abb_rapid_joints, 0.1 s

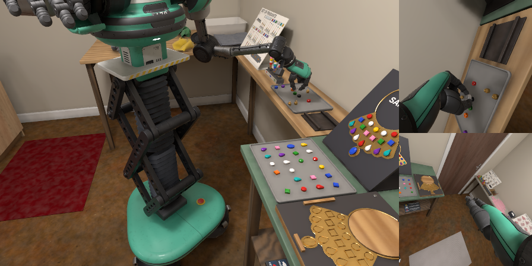R joints 66 111 -33 127 103 -76 25, 341 -377 1263, 0 0 -100, 100 0 0, 30, tips 55 104 74, 27 143 97, 5 153 102, -18 145 97, -40 123 85. L joints -16 19 19 116 -9 -76 14, 338 494 871, -22 36 -91, -86 -50 1, 3, tips 15 -34 124, 15 -60 126, 7 -44 70, -10 -40 62, -22 -39 56. Torso joints 353. Base. Camera 799 -507 1334, -62 57 -55, 70 72 -4
T_ROB_R: MoveAbsJ [66.0,110.7,-33.3,126.7,102.6,-75.6,24.7], vmax, fine, tool0;
T_ROB_R: g_MoveTo 29.5;
T_ROB_R: Set_thumb [55.2,103.7,74.4];
T_ROB_R: Set_index [26.6,143.1,97.2];
T_ROB_R: Set_middle [4.5,153.3,102.2];
T_ROB_R: Set_ring [-17.6,144.7,97.3];
T_ROB_R: Set_little [-39.8,122.6,85.4];
T_ROB_L: MoveAbsJ [-15.9,19.5,19.0,115.8,-9.5,-75.8,14.2], vmax, fine, tool0;
T_ROB_L: g_MoveTo 3.2;
T_ROB_L: Set_thumb [14.8,-34.1,124.5];
T_ROB_L: Set_index [15.4,-60.2,126.0];
T_ROB_L: Set_middle [6.8,-44.2,70.2];
T_ROB_L: Set_ring [-9.5,-40.4,62.1];
T_ROB_L: Set_little [-21.7,-39.3,56.5];
Set_torso [352.6];
Set_base [0.0,0.0,0.0];

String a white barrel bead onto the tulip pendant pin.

T_ROB_R: g_MoveTo 29.4;
T_ROB_R: Set_index [26.7,143.2,97.1];
T_ROB_R: Set_middle [4.5,153.4,101.3];
T_ROB_R: Set_ring [-17.8,144.4,97.8];
T_ROB_R: Set_little [-39.9,122.6,85.3];
T_ROB_L: MoveAbsJ [-26.5,22.7,28.0,120.9,3.8,-68.5,5.1], vmax, fine, tool0;
T_ROB_L: g_MoveTo 0.0;
T_ROB_L: Set_thumb [15.1,-40.2,122.9];
T_ROB_L: Set_index [16.3,-53.8,124.2];
T_ROB_L: Set_middle [6.7,-44.1,70.0];
T_ROB_L: Set_ring [-9.5,-39.9,62.7];
T_ROB_L: Set_little [-21.4,-39.2,57.3];
